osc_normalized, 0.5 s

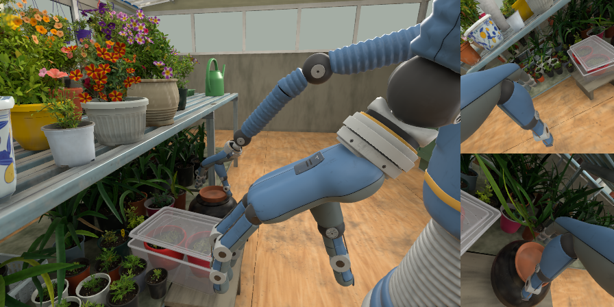R 895 -483 171, 3 -2 -100, 94 -35 3, 154, tips 27 -17 196, 38 166 199, 7 168 200, -22 169 194. L 591 299 417, 0 0 -100, -100 0 0, 154, tips 26 17 196, 37 -167 198, 7 -168 200, -22 -169 194. Camera 620 641 712, 16 -94 -30, -99 -16 -1

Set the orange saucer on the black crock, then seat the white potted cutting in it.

[-0.285, 0.462, 0.415, -0.069, -0.054, 0.111, -1.00, 0.000, 0.000, 0.000, 0.000, 0.000, 0.000, 0.000, 0.000, 0.000, 0.000, 0.000, 0.000, 0.000, 0.000, 0.000, 0.000, 0.000, 0.000, -1.00, 0.000, 0.000, 0.000, 0.000, 0.000, 0.000, 0.000, 0.000, 0.000, 0.000, 0.000, 0.000]
